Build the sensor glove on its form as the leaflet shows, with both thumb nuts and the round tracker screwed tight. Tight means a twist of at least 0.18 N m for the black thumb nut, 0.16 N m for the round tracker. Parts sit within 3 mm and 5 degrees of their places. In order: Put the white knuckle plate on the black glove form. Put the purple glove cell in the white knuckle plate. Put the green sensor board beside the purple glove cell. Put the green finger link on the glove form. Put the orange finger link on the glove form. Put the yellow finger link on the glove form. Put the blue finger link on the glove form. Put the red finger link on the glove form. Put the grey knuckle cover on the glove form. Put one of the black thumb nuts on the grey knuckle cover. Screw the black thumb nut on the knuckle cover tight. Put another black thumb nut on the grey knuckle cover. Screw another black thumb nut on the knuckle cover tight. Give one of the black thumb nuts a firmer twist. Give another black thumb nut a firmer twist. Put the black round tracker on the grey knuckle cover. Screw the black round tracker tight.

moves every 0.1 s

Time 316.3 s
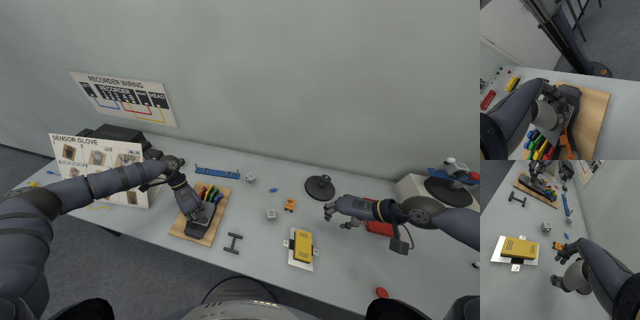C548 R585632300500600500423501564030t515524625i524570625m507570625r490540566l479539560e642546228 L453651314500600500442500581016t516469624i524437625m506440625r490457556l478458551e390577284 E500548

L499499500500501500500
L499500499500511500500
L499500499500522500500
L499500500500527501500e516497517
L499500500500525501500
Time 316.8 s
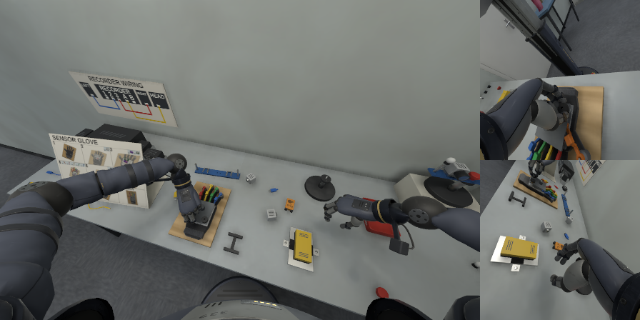C548 R585632300500600500423501564030t515524625i524570625m507570625r490540566l479539560e642546228 L453651314500600500466500594015t516469624i525438625m505440625r490457556l478458551e394577289 E500548

L499499500500515500500t498469486
L499499500500506500500
hold
hold
L499500499500506500500
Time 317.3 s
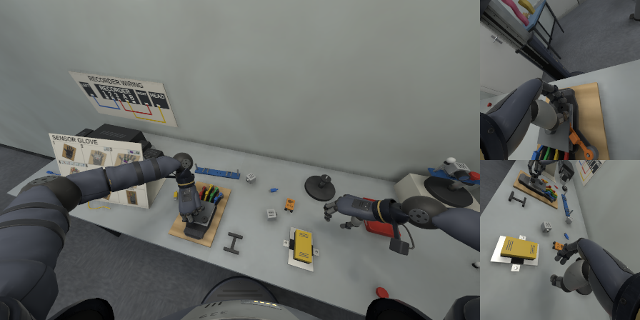C548 R585632300500600500423501564030t515524625i524570625m507570625r490540566l479539560e642546228 L453651314500600499480501598014t517468624i525438625m505440625r490457556l478458551e397577291 E500548

L499500499500513500500
L499499499500516500500
L499499500500515500500
L499500500500510500500t496470487
hold
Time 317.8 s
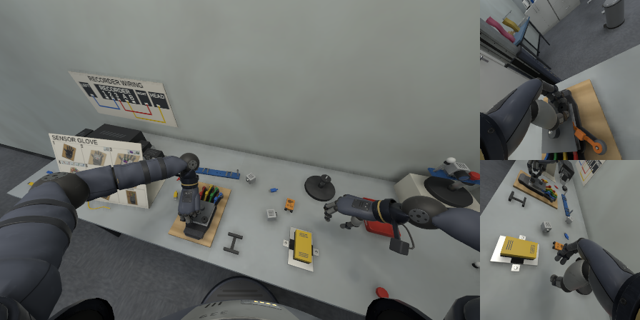C548 R585632300500600500423501564030t515524625i524570625m507570625r490540566l479539560e642546228 L453651314500600499504501600014t517468624i525438625m505440625r490457556l478458551e400577294 E500548

hold
L499499500500507500500
L499499499500514500500
L499500500501516500500t495470487
L499500500501515500500
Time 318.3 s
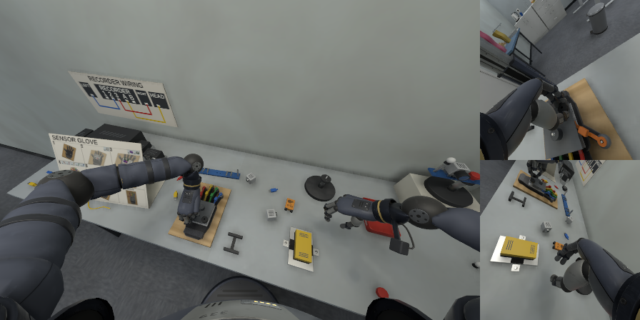C548 R585632300500600500423501564030t515524625i524570625m507570625r490540566l479539560e642546228 L453651313500600500520500598014t517468624i525438625m505440625r490457556l478458551e402576296 E500548

L499499500500509500500
hold
L498500500500501500500
Lt494470486i495519492m501512494
L498499500501502500500
